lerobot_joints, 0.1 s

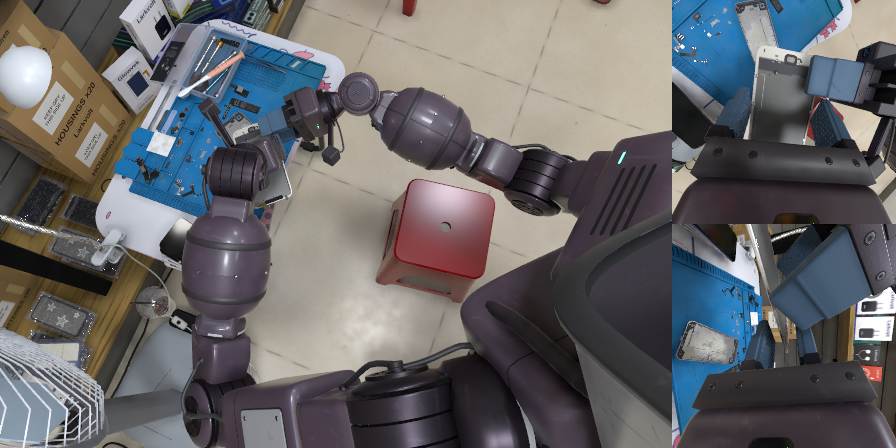R joints 81 5 -21 69 77 -48 23, 760 222 215, 11 97 -21, 3 21 98, 28. L joints 52 44 0 119 39 -82 -151, 721 261 228, 50 -23 -83, -11 -97 20, 76. Torso joints 20. Camera 336 277 1017, 26 -11 -96, -41 -91 0
{"right_j1.pos": 81.0, "right_j2.pos": 4.9, "right_j3.pos": -21.1, "right_j4.pos": 69.0, "right_j5.pos": 77.3, "right_j6.pos": -48.2, "right_j7.pos": 23.1, "right_grip.pos": 30, "left_j1.pos": 51.8, "left_j2.pos": 44.0, "left_j3.pos": 0.4, "left_j4.pos": 119.4, "left_j5.pos": 38.7, "left_j6.pos": -82.0, "left_j7.pos": -151.2, "left_grip.pos": 80, "t1.pos": 20.4}

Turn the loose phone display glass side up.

{"right_j1.pos": 81.1, "right_j2.pos": 4.9, "right_j3.pos": -21.1, "right_j4.pos": 68.9, "right_j5.pos": 77.3, "right_j6.pos": -48.2, "right_j7.pos": 23.1, "right_grip.pos": 0, "left_j1.pos": 51.8, "left_j2.pos": 44.0, "left_j3.pos": 0.4, "left_j4.pos": 119.4, "left_j5.pos": 38.7, "left_j6.pos": -82.1, "left_j7.pos": -151.2, "left_grip.pos": 70, "t1.pos": 20.4}
